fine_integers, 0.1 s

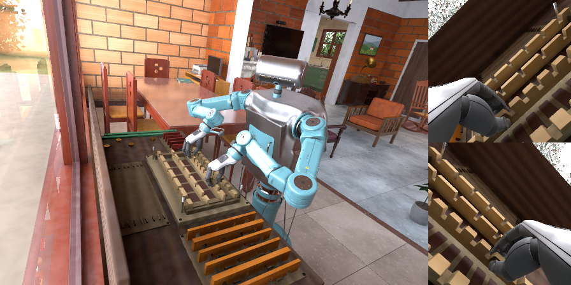R 465 -121 47, 4 -2 -100, 100 0 4, 5, tips 15 37 124, 24 57 125, 6 57 125. L 465 124 43, 4 -2 -100, -100 1 -4, 5, tips 15 -37 124, 24 -57 126, 7 -58 125. Base. Camera 907 827 586, -47 -79 -40, -88 46 13
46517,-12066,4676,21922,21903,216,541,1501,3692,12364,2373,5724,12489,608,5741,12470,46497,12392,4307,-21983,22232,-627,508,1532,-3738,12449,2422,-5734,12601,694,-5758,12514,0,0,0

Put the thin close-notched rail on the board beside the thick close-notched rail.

46447,-12151,3810,21973,21946,409,0,1677,4817,11972,2264,5208,12315,569,5170,12197,46468,12339,3700,-21999,22068,-541,0,1686,-5106,11972,2237,-4879,12311,630,-5122,12231,-19,0,0
